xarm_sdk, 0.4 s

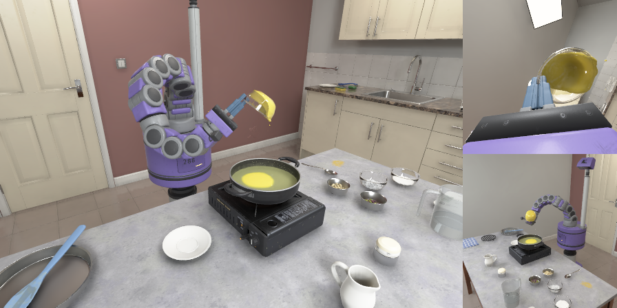R 563 14 425, 29 66 69, 48 52 -71, 4. Base. Camera 1212 -454 583, -77 50 -40, 54 84 0
arm.set_servo_cartesian([562.7, 14.3, 425.1, -45.9, -9.5, -32.9])
arm.set_gripper_position(40)
base.move(0.0, 0.0, 0.0)

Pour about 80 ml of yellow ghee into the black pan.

arm.set_servo_cartesian([593.4, 22.8, 321.2, -57.6, -0.6, -34.3])
arm.set_gripper_position(0)
base.move(-0.3, 0.0, 0.0)
